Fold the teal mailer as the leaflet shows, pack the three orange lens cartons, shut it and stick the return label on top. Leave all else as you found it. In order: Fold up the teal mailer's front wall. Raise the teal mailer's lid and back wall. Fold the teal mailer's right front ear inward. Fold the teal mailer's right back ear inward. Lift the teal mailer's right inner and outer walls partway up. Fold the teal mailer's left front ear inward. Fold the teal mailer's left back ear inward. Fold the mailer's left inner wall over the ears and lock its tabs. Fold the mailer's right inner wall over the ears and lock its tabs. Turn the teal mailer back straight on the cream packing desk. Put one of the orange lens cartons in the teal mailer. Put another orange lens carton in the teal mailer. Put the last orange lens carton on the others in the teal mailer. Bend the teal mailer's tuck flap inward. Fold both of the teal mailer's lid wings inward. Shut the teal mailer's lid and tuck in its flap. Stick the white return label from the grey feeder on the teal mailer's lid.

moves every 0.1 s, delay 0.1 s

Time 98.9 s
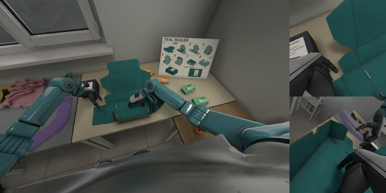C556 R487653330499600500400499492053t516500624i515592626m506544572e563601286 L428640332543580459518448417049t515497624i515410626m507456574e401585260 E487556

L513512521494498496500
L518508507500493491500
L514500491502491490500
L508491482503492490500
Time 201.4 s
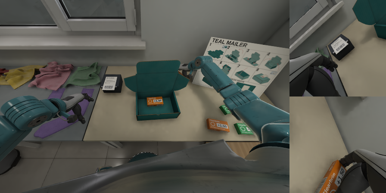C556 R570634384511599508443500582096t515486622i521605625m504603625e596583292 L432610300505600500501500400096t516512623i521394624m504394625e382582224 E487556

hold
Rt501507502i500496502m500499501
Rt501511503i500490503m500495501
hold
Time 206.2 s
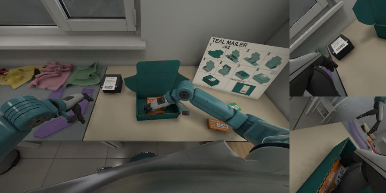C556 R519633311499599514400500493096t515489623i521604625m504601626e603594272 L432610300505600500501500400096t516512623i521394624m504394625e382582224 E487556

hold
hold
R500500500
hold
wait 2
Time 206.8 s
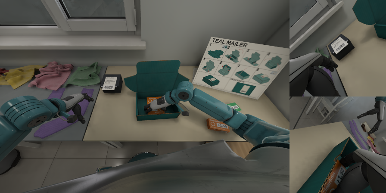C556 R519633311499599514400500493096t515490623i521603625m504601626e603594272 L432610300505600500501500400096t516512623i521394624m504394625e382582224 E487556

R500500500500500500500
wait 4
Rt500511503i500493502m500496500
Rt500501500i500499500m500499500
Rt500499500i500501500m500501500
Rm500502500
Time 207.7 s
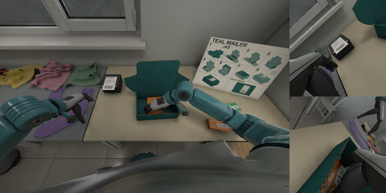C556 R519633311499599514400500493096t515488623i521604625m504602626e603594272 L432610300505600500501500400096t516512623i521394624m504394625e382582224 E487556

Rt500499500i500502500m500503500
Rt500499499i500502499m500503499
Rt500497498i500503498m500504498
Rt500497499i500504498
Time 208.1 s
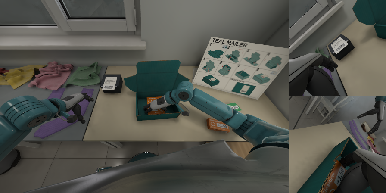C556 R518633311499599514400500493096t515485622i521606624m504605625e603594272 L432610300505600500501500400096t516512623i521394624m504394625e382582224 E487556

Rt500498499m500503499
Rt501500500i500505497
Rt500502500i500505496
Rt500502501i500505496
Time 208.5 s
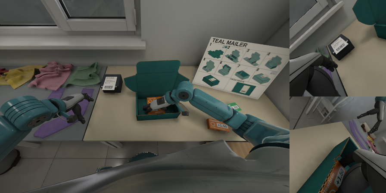C556 R519633311499599514400500493096t516483621i521607624m504609624e603594272 L432610300505600500501500400096t516512623i521394624m504394625e382582224 E487556

Rt502501501i500501499
Rt502500500i500499501
R500495500t499500500
R501485499
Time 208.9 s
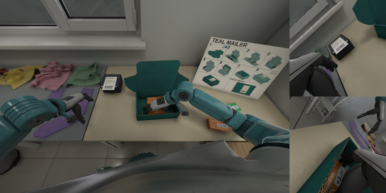C556 R519633310499599514400500493096t517485622i521609622m504609624e603594272 L432610300505600500501500400096t516512623i521394624m504394625e382582224 E487556

R502473499
R503461499
R508458501499503501500
R518465503498509501500
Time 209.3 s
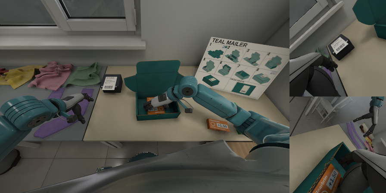C556 R520620310499599515400500493096t515485622i521608623m504609624e605590276 L432610300505600500501500400096t516512623i521394624m504394625e382582224 E487556

R526476503497514501500
R529488502497517501500
R530496502497518502500
R530499502497519502500
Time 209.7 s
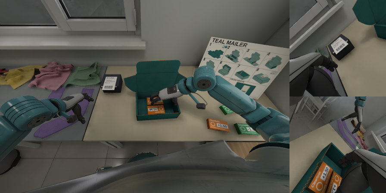C556 R530611311500599511401498514096t515485622i521608623m504609624e616583270 L432610300505600500501500400096t516512623i521394624m504394625e382582224 E487556

R530499503497519501500e523484476
R530500505497519501500
R530501507497519501500
R531501507497518501500
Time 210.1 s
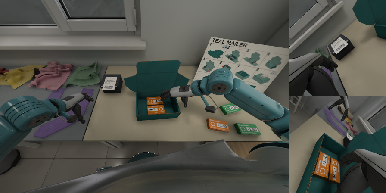C556 R543611313500600506409497541096t515485622i521608623m504609624e625575261 L432610300505600500501500400096t516512623i521394624m504394625e382582224 E487556

R531500506497518501500
R532500505497519501500e511490475
R532499504497519501500
R531499503497519501500
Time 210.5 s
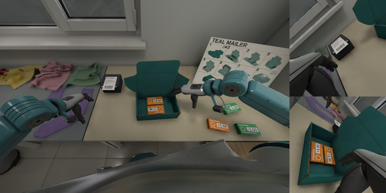C556 R556611315498600502423498564096t515485622i521608623m504609624e630571250 L432610300505600500501500400096t516512623i521394624m504394625e382582224 E487556

R531499502498518501500
R530498501498518501500
R527498500497517501500
R521498500498513501500
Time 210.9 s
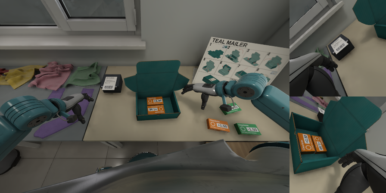C556 R569610316496600499443498582096t515485622i521608623m504609624e629574240 L432610300505600500501500400096t516512623i521394624m504394625e382582224 E487556

R513499500499508500500
R506500500
hold
hold
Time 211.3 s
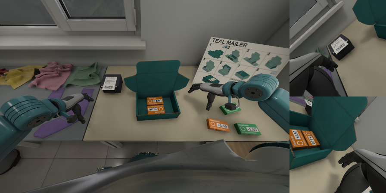C556 R574610316495600498451499587096t515485622i521608623m504609624e628575237 L432610300505600500501500400096t516512623i521394624m504394625e382582224 E487556

hold
hold
B496499495
B484497481
B468495464
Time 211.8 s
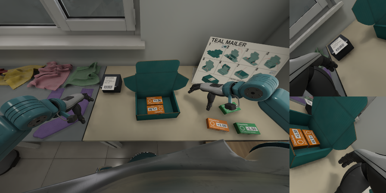C556 R574610315496600497451500587096t515485622i521608623m504609624e629575236 L432610300505600499501499400096t516512623i521394624m504394625e383582223 E487556

B456493451
B453493447
B460494453
B473496468
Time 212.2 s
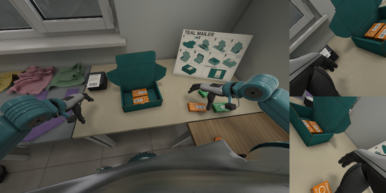C556 R573610316495600498451499587096t515485622i521608623m504609624e626575242 L432609300505600500501500400096t516512623i521394624m504394625e381582224 E487556

hold
hold
hold
hold
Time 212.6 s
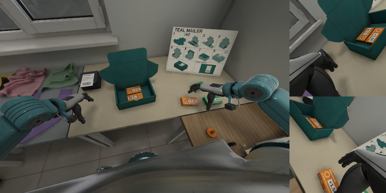C556 R574610315495600498451500587096t515485622i521608623m504609624e628575236 L432610300505600500501500400096t516512623i521394624m504394625e383582223 E487556

hold
hold
hold
hold
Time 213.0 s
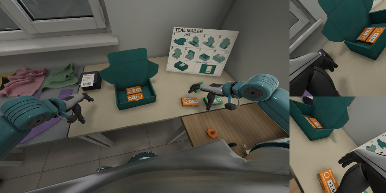C556 R574610315495600498451500587096t515485622i521608623m504609624e628575237 L432610300505600500501500400096t516512623i521394624m504394625e382582224 E487556

hold
hold
hold
R501500500501496499500t500496497i500505497m500505497
R501501500503492498500t500495497
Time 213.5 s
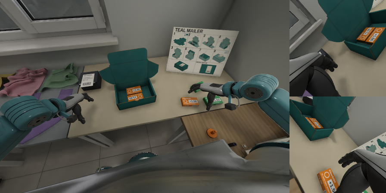C556 R574610315496600498451500587096t515485622i521608622m504609624e628575237 L432610300505600500501500400096t516512623i521394624m504394625e382582224 E487556

R502501501505488497500t500496498i500504498
R502501501506485497500
R503501501506483497500
R503502501506482496500
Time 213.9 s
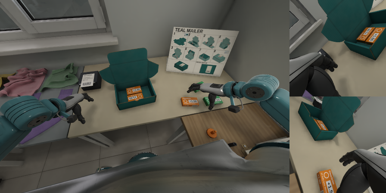C556 R574610316499600504438497578096t515481620i521613620m504614621e629574236 L432610300505600500501500400096t516512623i521394624m504394625e382582224 E487556

R503502502506482496500
R503502501506482496500
R503501501506483496500
R503501501506483496500
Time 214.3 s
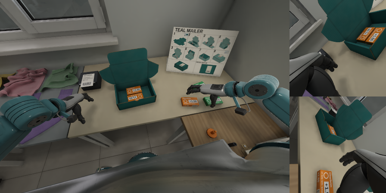C556 R576611317503599514417494556096t515481620i521613620m504614621e630571237 L432610300505600500501500400096t516512623i521394624m504394625e382582224 E487556

R503502501506482496500
R504502501506482496500
R504502501506483497500
R504502501506483497500
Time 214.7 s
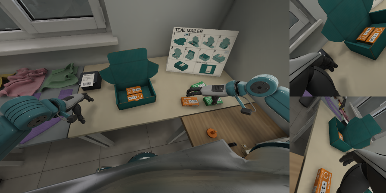C556 R577612318504597524406495533096t515481620i521613620m504614621e631569238 L432610300505600500501500400096t516512623i521394624m504394625e382582224 E487556

R503502501506482496500
R503501501505483496500
R503501501504487497500
R502501500503491498500
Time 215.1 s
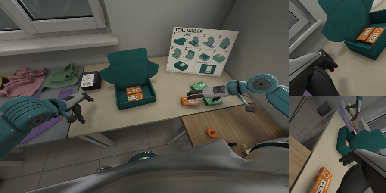C556 R579612318501595532400499509096t515481620i521613620m504614621e631568240 L432610300505600500501500400096t516512623i521394624m504394625e382582224 E487556

R501501500502495499500
hold
hold
hold
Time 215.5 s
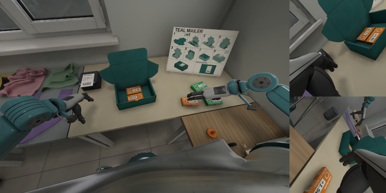C556 R579613319500594534400500502096t515481620i521613620m504614621e631568240 L432610300505600500501500400096t516512623i521394624m504394625e382582224 E487556

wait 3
R496509503
R492519506
R490527509
R490531511
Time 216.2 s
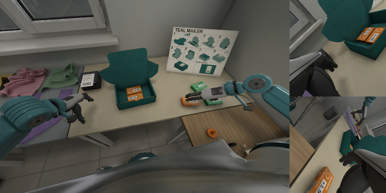C556 R577618320501594534400500502096t515481620i521613620m504614621e631568244 L432610300505600500501500400096t516512623i521394624m504394625e382582224 E487556

R492531511e498502517
R496528510
R499524508
R499519507
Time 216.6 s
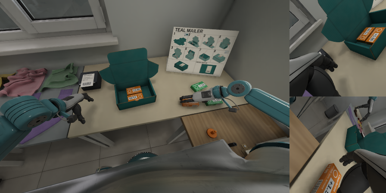C556 R574630325501594534400500502096t515481620i521613620m504614621e630571249 L432610300505600500501500400096t516512623i521394624m504394625e382582224 E487556

R500511504
hold
R500500500
hold
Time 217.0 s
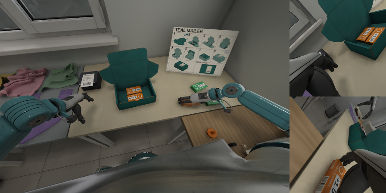C556 R574634326500594534400500502096t515481620i521613620m504614621e629573250 L432609300505600500501500400096t516512623i521394624m504394625e382582224 E487556

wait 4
Rt500504501i500498501m500498501
Rt500509504i500492504m500493504
Rt500513505i500488505m500488504
Ri500489504m500488503
Rt500507501i500495501m500490501
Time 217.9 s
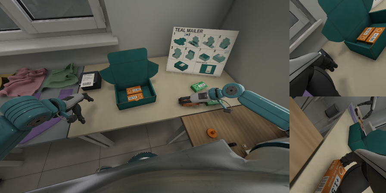C556 R574634326500594534400500502096t515488623i521606623m504607624e629573250 L432610300505600500501500400096t516512623i521394624m504394625e382582224 E487556

Rt500503501i500501500m500503500
Rt500511503i500497501m500502500
Rt500518503i500491502m500499500
Rt500516503m500496501
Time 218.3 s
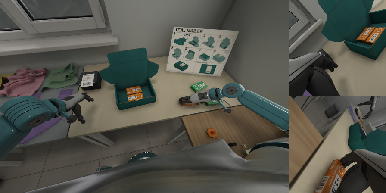C556 R574634326500594534400500502096t515491624i521606624m504605625e629573250 L432610300505600500501500400096t516512623i521394624m504394625e382582224 E487556

Rt501518503i500486504m500491501
hold
hold
hold
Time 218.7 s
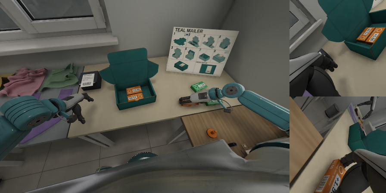C556 R574634326500594534400499502096t515492624i521605624m504603626e629573250 L432610300505600500501500400096t516512623i521394624m504394625e382582224 E487556

hold
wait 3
R501491500
R500479501
R493467503
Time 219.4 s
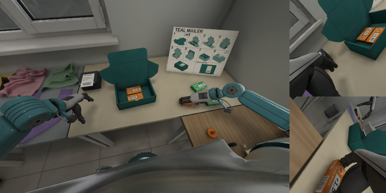C556 R574633326500594534400499502096t515492624i521604625m504602626e629572250 L432610300505600500501500400096t516512623i521394624m504394625e382582224 E487556

R484462505500499500500
R473467510500497500500
R463477514500496500500e489509531
R455484517500496500500e478526534
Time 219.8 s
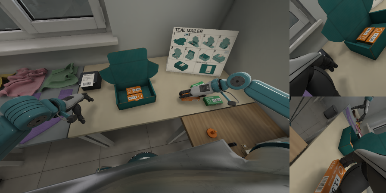C556 R566618329500594534400500500096t515491624i521604625m504602626e629568259 L432609300505600500501500400096t516512623i521394624m504394625e382582224 E487556

R450485517500496500500e470532537
R448485515500495500500
R446488511501495501500
R445492506501495501500t502519503i499487503
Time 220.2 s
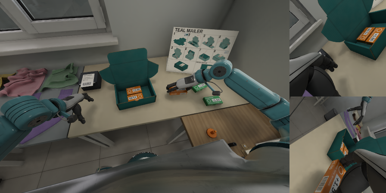C556 R548613335499594534400501494096t515491624i521604625m504602626e619578271 L432610300505600500501500400096t516512623i521394624m504394625e382582224 E487556

R445495502500495500500
R444497499500494500500
R444499497500494501500
R445500495500494501500
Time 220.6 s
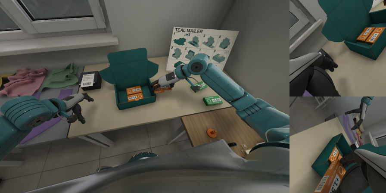C556 R522610336496594534401501485096t516492624i521604625m504602626e598587286 L432610300505600500501500400096t516512623i521394624m504394625e382582224 E487556

R445500495500494501500
R444500496501495500500
R445501496501495500500t500518503
R455511500500495501500
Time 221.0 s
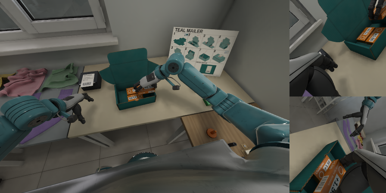C556 R501611334493594533402501478096t516492624i521604625m504602626e584589293 L432610300505600500501500400096t516512623i521394624m504394625e382582224 E487556

R470525507
R485533510
R495534507
R500528503t499519503i499488503
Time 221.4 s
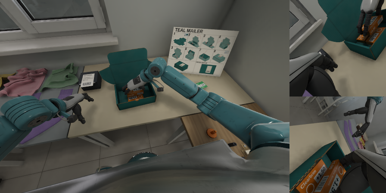C556 R487621337491594533403500474096t516491624i521604625m504602626e572592294 L432610300505600500501500400096t516512623i521394624m504394625e382582224 E487556

R501519501
R501511500
hold
hold
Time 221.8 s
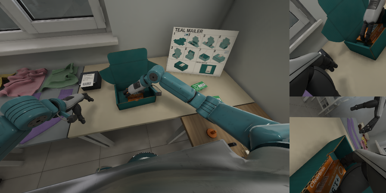C556 R487628337491594533403499474096t515492624i520604625m504602626e572594292 L432610300505600500501500400096t516512623i521394624m504394625e382582224 E487556

hold
Rt500516503i500489503m501495500
Rt500506501i500496501m500498500
Rt500499500i500500501m500501500
Rt500499500i500501500m500501500
Rt500499500i500501500m500502500
Rt500499500m500502500
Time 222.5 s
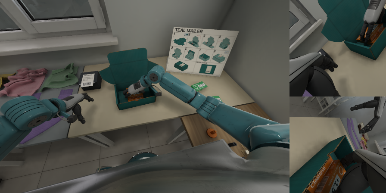C556 R487628337490594533403499474096t514488623i520608623m504605626e572594292 L432610300505600500501500400096t516512623i521394624m504394625e382582224 E487556

Rt500498499i500503499m500504499
Rt501496498i501503498m500504498
hold
Ri502502498
Rt500501500i502503498
Ri502503498
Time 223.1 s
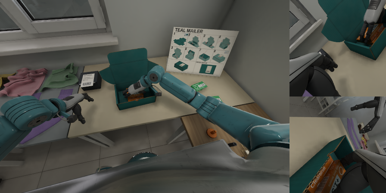C556 R487628337491594533403499474096t515484621i520609623m504609624e572594292 L432610300505600500501500400096t516512623i521394624m504394625e382582224 E487556

Ri502503497
Ri502504496
Rt502500500i501501498
Ri499499501
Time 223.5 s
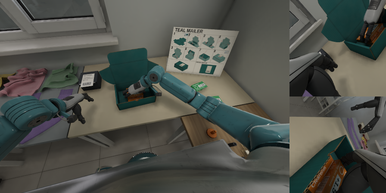C556 R487628337491594533403500474096t515486622i523611620m504609624e572594292 L432610300505600500501500400096t516512623i521394624m504394625e382582224 E487556

Rt500499500i499497503
Ri499497502
hold
hold
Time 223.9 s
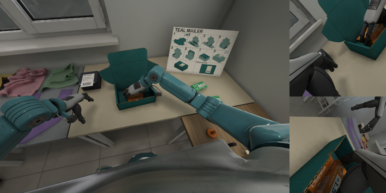C556 R487628337491594533403500474096t516485622i522609623m504609624e572594292 L432610300505600500501500400096t516512623i521394624m504394625e382582224 E487556

hold
R501491498
R502480496
R508468494500501500500
R515462491498504500500
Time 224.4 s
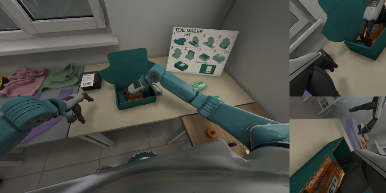C556 R487624336491594533403500474096t516485622i521608623m504609624e573593293 L432610300505600500501500400096t516512623i521394624m504394625e382582224 E487556

R522469494496509501500e516497499
R526483501495514502500
R527494505494517502500
R527497507493518501500
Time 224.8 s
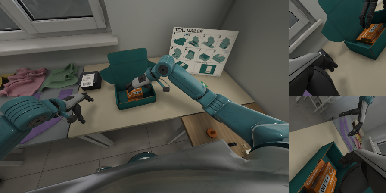C556 R497612335494595529401497489096t516485622i521608623m504609624e582591292 L432610300505600500501500400096t516512623i521394624m504394625e382582224 E487556

R526498507493518501500
R526498507494517502500
R527499507494517502500
R527498507494517502500
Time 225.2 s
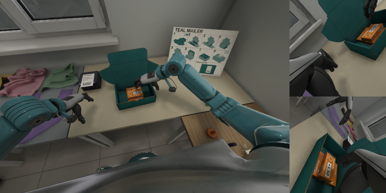C556 R507611337497598522401495512096t516485622i521608623m504609624e587592289 L432610300505600500501500400096t516512623i521394624m504394625e382582224 E487556

R527498508494518502500
R526499507493518502500
R526499507493517502500
R527499507494517501500
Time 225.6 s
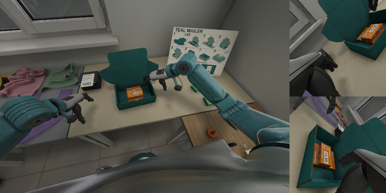C556 R518610339499599513408494538096t516485622i521608623m504609624e593592285 L432610300505600500501500400096t516512623i521394624m504394625e382582224 E487556

R527498507494518501500
R527498507494518502500
R527498507494517502500
R527499507494516501500
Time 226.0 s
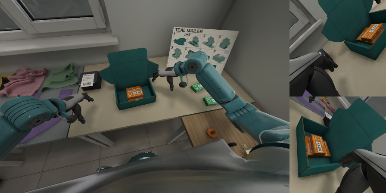C556 R530609342498600504420496560096t516485622i521608623m504609624e599591282 L432610300505600500501500400096t516512623i521394624m504394625e382582224 E487556

R521499506495514501500
R516499504496511501500
R509499502
R503500501499502500500
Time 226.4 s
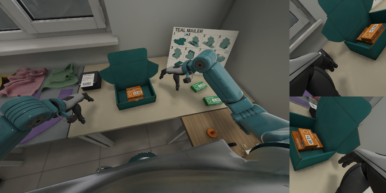C556 R539609344496600497435500576096t516485622i521608623m504609624e603589280 L432610300505600500501500400096t516512623i521394624m504394625e382582224 E487556

R500500501
hold
hold
hold
